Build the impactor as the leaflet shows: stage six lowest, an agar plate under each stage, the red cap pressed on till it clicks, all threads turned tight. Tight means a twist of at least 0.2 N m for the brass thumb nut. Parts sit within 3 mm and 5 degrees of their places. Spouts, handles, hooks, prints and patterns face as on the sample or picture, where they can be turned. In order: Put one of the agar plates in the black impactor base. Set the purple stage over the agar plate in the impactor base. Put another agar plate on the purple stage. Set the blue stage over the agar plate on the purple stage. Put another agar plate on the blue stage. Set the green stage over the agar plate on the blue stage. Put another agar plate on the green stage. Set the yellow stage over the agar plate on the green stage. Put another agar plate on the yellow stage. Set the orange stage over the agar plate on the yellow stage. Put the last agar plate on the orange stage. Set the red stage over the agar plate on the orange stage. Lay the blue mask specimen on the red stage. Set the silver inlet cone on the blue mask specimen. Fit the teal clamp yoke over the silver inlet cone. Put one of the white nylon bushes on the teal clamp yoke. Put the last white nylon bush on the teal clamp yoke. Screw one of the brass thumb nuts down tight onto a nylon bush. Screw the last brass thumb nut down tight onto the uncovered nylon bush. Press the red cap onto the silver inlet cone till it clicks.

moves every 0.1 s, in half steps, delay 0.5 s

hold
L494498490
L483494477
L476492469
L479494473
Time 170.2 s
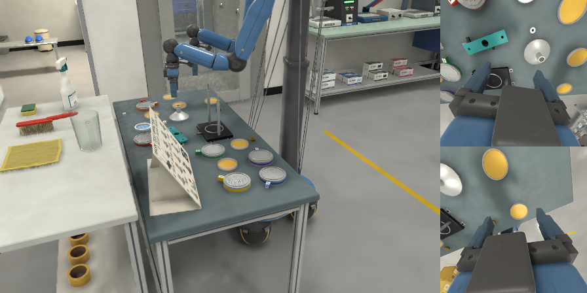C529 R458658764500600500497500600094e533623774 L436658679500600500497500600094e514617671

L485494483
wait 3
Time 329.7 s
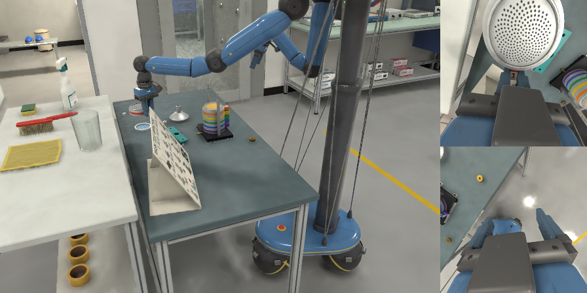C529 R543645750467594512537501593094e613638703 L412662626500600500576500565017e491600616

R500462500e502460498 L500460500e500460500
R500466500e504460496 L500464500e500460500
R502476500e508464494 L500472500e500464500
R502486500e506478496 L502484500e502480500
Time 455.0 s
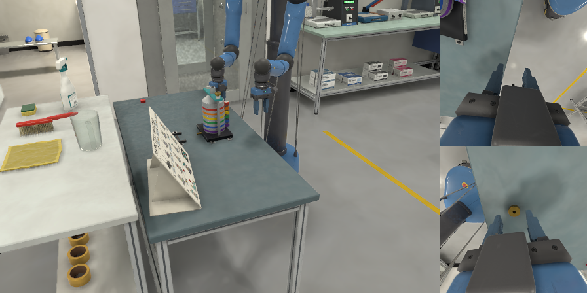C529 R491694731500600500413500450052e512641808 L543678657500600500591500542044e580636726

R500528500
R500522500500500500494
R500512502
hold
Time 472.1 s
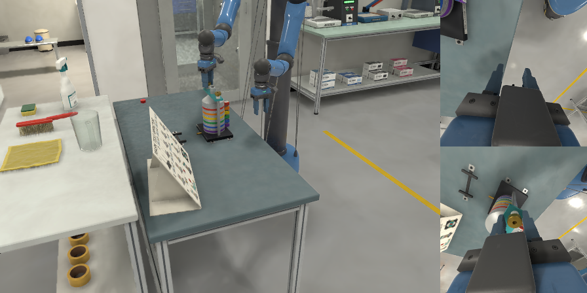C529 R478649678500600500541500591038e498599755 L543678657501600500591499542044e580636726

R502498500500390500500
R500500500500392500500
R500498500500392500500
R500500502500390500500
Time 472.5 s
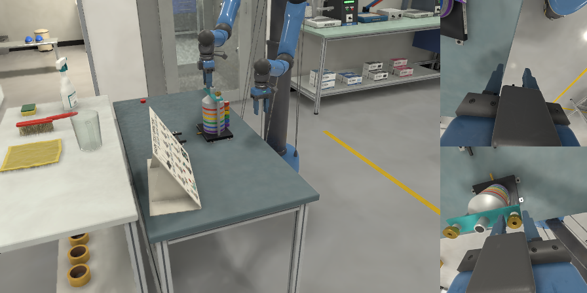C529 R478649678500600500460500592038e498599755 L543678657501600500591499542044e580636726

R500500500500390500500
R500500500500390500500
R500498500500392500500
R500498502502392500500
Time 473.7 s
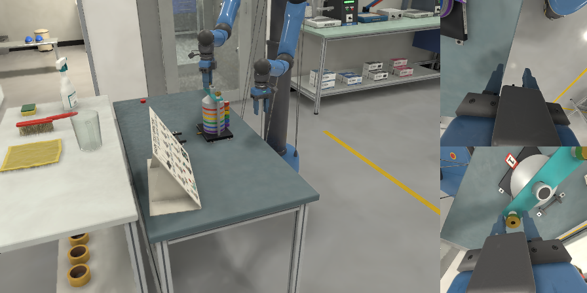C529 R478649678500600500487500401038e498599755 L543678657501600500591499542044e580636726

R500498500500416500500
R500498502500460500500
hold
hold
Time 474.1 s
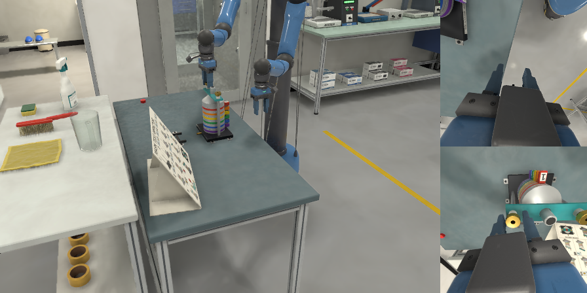C529 R478649678500600500556500417038e498599755 L543678657501600500591499542044e580636726

R500500500500500500493
hold
hold
hold
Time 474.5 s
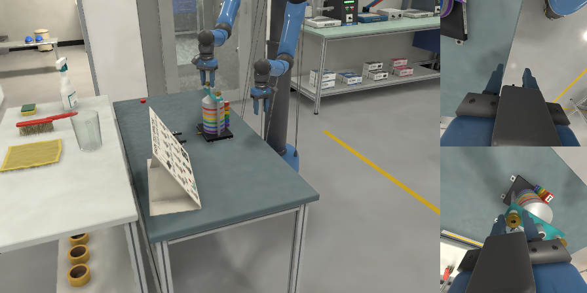C529 R478648678500600501589500454038e498599755 L543678657501600500591499542044e580636726

R500498500498500500493
hold
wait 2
R502498500500526500493
R502498500500570500504
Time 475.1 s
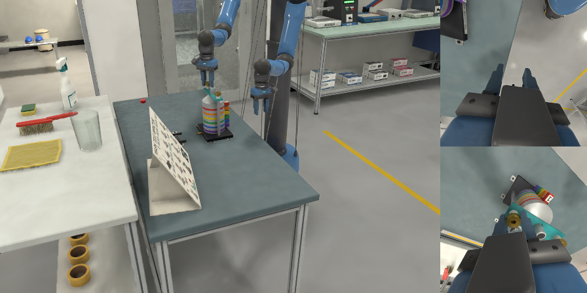C529 R478649678500600501589500454031e498599755 L543678657501600500591499542044e580636726

R502498500500598500500
R502498500500608500500
R502498500500610500500
R502498500500610500500
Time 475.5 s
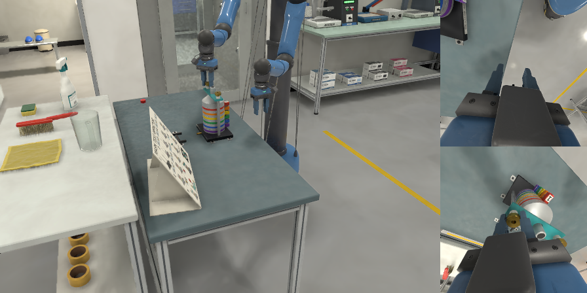C529 R478649678500600500588500452028e498599755 L543678657501600500591499542044e580636726

R502498498500610500500
R504498498500608500500
R502498496500608500500
R502498496500610500500
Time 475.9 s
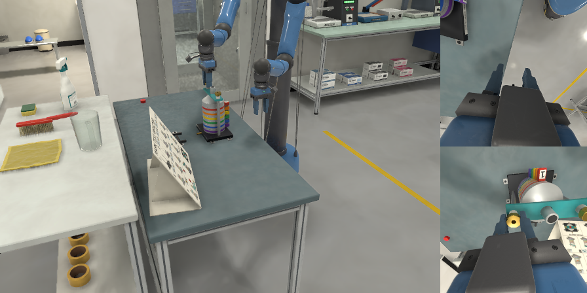C529 R478649679500600500532500405028e498599755 L543678657501600500591499542044e580636726

R502498496500610500500
R502500494500608500500
R502500494500610500500
R500500494500610500500
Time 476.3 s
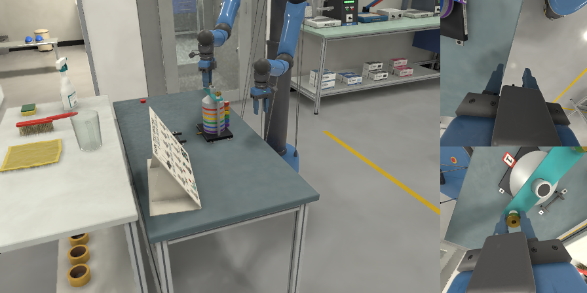C529 R478649679500600500452500412028e498599755 L543678657501600500591499542044e580636726

R500500494500608502500
R500500492500608502500
R498500492500610502500
R498500494498610502500
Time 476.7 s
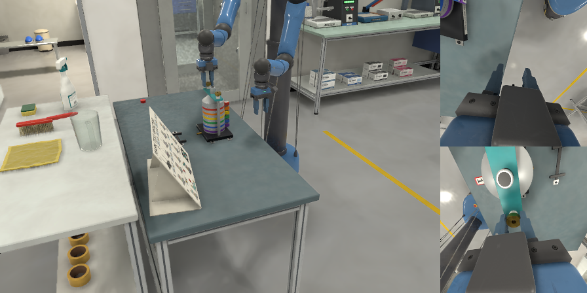C529 R478649679500600500403500476028e498600756 L543678657501600500591500542044e580636726

R498500494498610502500
R496500494500610502500
R496500494500610502500
R496500496500610502500
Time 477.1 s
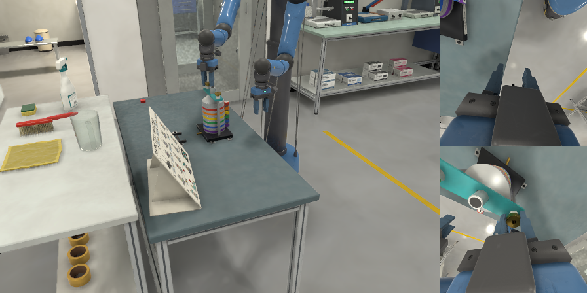C529 R479649679500600500423500564028e498599755 L543678657501600500591500542044e580636726

R496500496500608502500
R496500498500608502500
R496500498500610502500
R496500498502610502500
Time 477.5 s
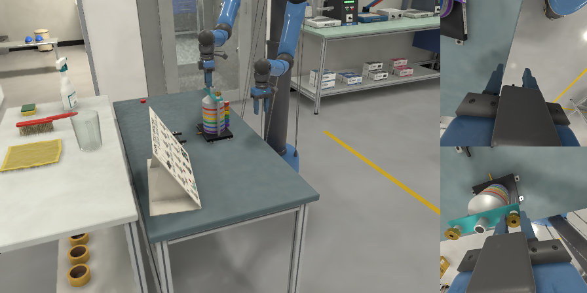C529 R479649679501600500486500599028e498600755 L543678657501600500591500542044e580636726

R496500500502610500500
R498500500500610500500
R498500500500584500500
R498500500500540500500
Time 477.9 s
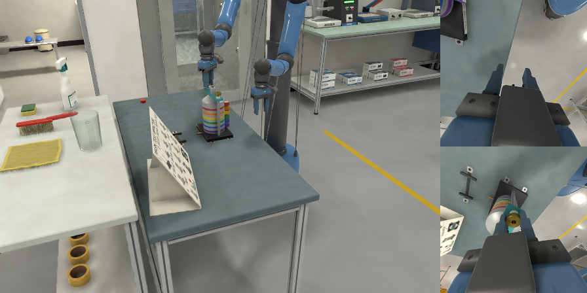C529 R479649678500600500571500570028e498600755 L543678657501600500591499542044e580636726

hold
hold
R500500500500500500510
R500500500500500500509
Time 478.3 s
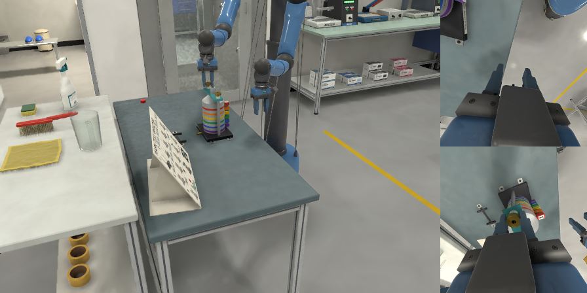C529 R478649678500600500600500507028e498599755 L543678657501600500591499542044e580636726

hold
hold
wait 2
R500498502500492500500
R500498502500454500500
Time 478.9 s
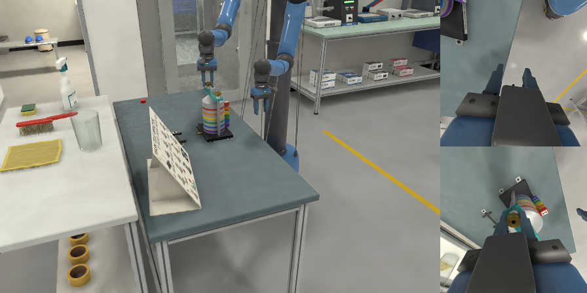C529 R478649678500600500600500497028e498599755 L543678657501600500591499542044e580636726

R500500500500412500500
R500500500500394500500
R500498500500392500500
R500498500500392500500
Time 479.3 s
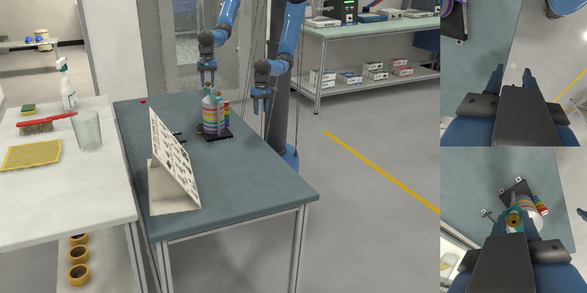C529 R478649678500600500600500497037e498599755 L543678657501600500591499542044e580636726

R500498500500390500500
R500500500500390500500
R500500500500390500500
R502498500500392500500
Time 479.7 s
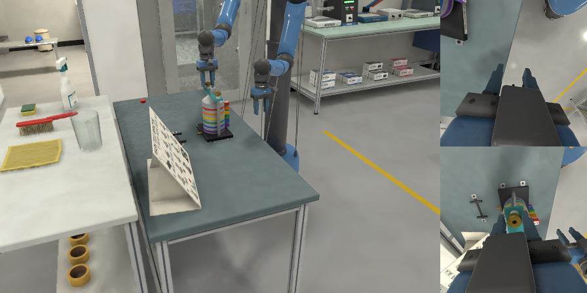C529 R478649678500600500587500550037e498599755 L543678657501600500591499542044e580636726

R502498500500392500500
R500500502500390500500
R500500502500390500500
R500498500500392500500
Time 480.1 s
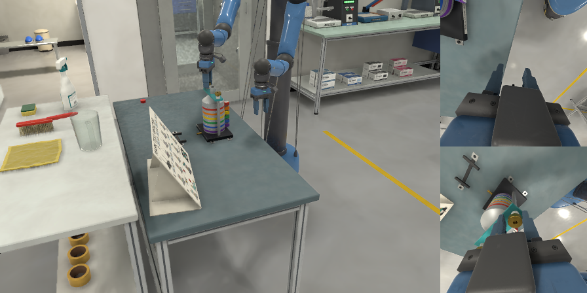C529 R478649678500600500521500598037e498599755 L543678657501600500591499542044e580636726

R500498500500390500500
R500500500500390500500
R500500500500390500500
R500498500500392500500
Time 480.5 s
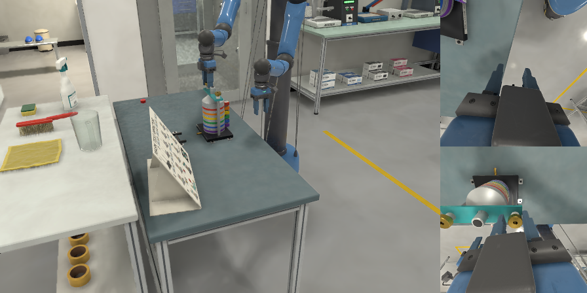C529 R478649678500600500442500581037e498599755 L543678657501600500591499542044e580636726

R500498500500392500500
R500500502500390500500
R500500502500390500500
R500500500500392500500
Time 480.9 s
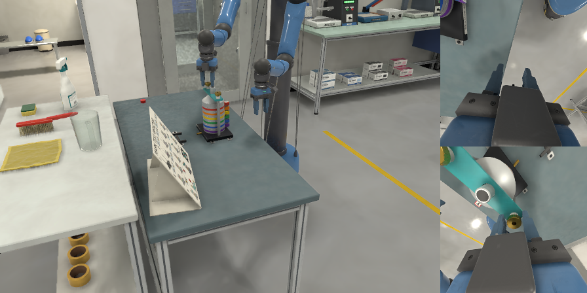C529 R478649678500600500401500512037e498599755 L543678657501600500591499542044e580636726

R500498500500392500500
R500498500500390500500
R502498500498390500500
R502500500498390500500
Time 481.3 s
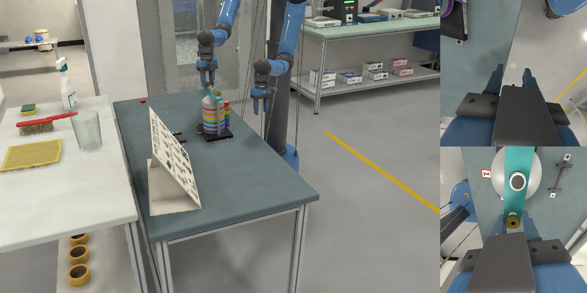C529 R478649678501600500425500434037e498599755 L543678657501600500591499542044e580636726

R500500502500392500500
R500500502500392500500
R500498500500398500500
R500500500500436500500
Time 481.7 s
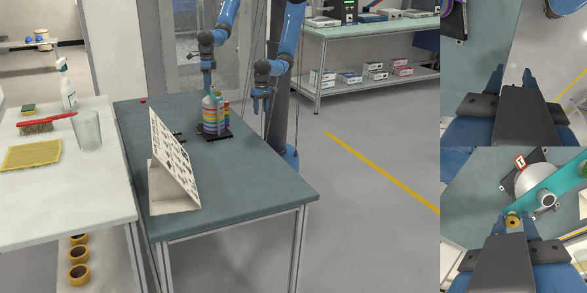C529 R478649678501600500508500400037e498599755 L543678657501600500591499542044e580636726

R500500500500478500500
hold
R500498500500500500493
hold
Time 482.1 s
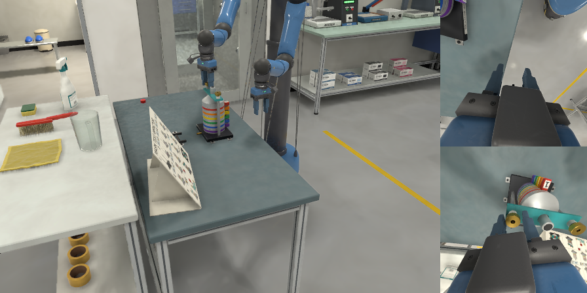C529 R478649678501600500579500438037e498599755 L543678657501600500591499542044e580636726

hold
hold
R500500500500500500493
hold
R502500500500508500500
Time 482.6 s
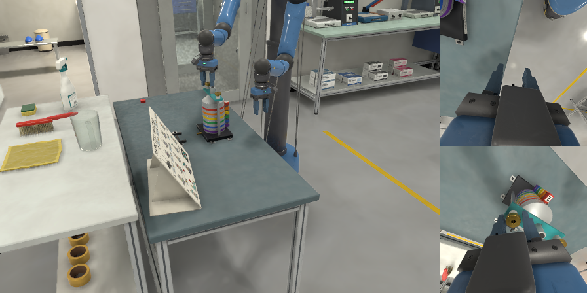C529 R478649678500600500589500454037e498598755 L543678657501600500591499542044e580636726

R502500500500546500500
R502500500498588500493
R502500500498606500504
R504500500500610500500
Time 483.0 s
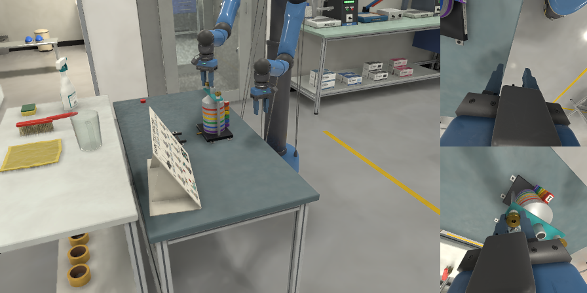C529 R478649678500600501589500454028e498598755 L543678657501600500591499542044e580636726

R504500498500610500500
R504500498500610500500
R504500496500610500500
R504500496500612500500
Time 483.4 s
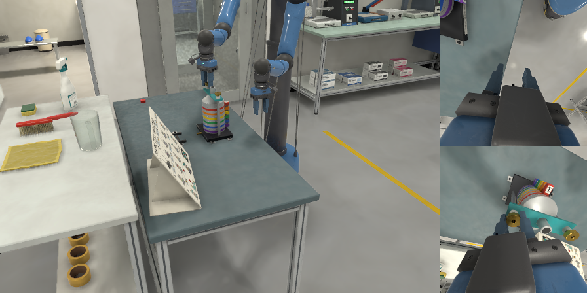C529 R478649678500600500568500427028e498599755 L543678657501600500591499542044e580636726

R504500494500612500500
R504500494500610500500
R504500492500610500500
R504500492500610500500
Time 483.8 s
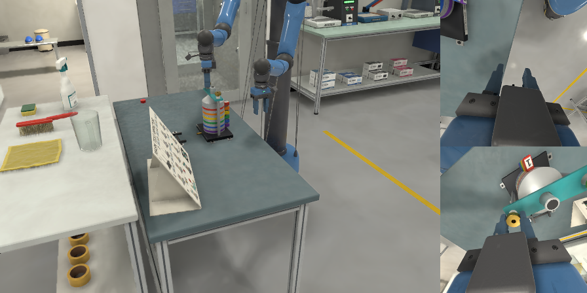C529 R478649679501600500493500400028e498599755 L543678657501600500591499542044e580636726

R501500490500610500500
R501500490500610500500
R499500490498610500500
R499500490498612500500
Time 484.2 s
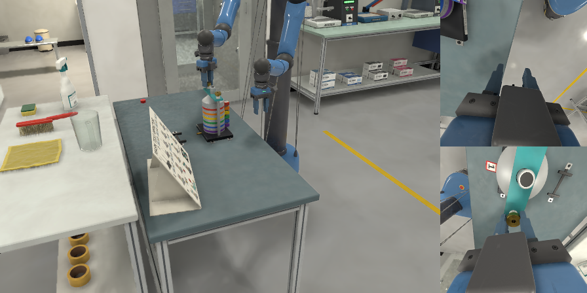C529 R478649679500600500415500447028e498600756 L543678658501600500591499542044e580636726

R497500490498612502500
R497500490500610502500
R496500490500610502500
R496500492500610502500
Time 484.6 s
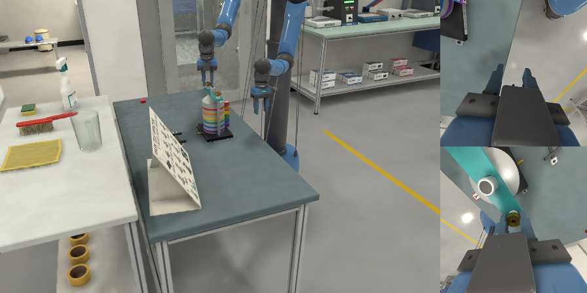C529 R479649679500600500401500517028e498599755 L543678658501600500591500542044e580636726

R496500492500610502500
R494500494500612502500
R494500494500612502500
R494500496500610502500
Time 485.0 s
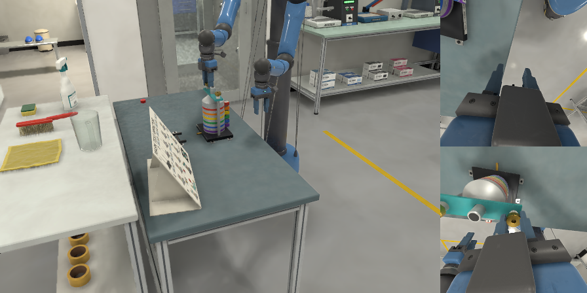C529 R479649679501600500446500584028e498599755 L543678657501600500591500542044e580636726

R496500498502610502500
R496500498502612502500
R496500498500610502500
R498500500500602500500
